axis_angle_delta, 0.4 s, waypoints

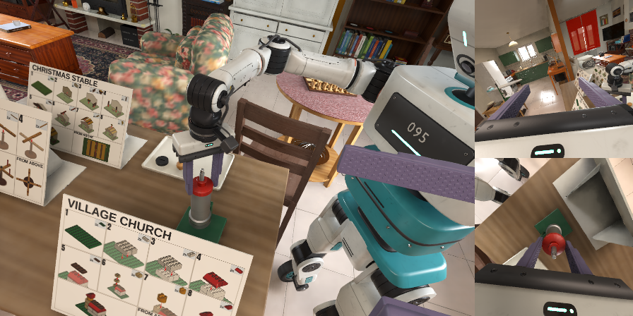R 546 -119 234, 0 0 -100, 95 30 0, 59. L 494 239 608, 88 -47 -7, -47 -86 -19, 128. Base. Camera 610 307 727, -24 -70 -67, -97 21 13

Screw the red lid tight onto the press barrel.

right position: -0.1 -0.2 0.0; rotation: 0.00 0.01 -1.00 50.7; gripper: 5.2
left position: 0.0 0.0 0.0
base: 0.0 0.0 0.0
